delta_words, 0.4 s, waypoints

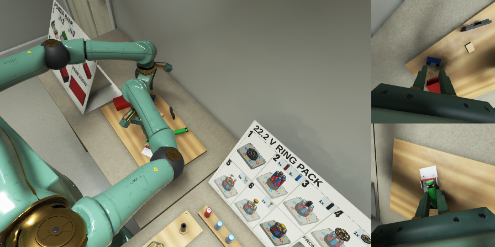R -103 831 505, 19 95 -26, -89 27 38, 17. L -127 813 720, -1 100 1, -19 1 -98, 29. Base. Camera 878, 3 83 56, 100 -3 0

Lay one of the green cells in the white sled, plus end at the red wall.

R left 1 down 10 tipaway 9 tipright 4 close 10 B500500500
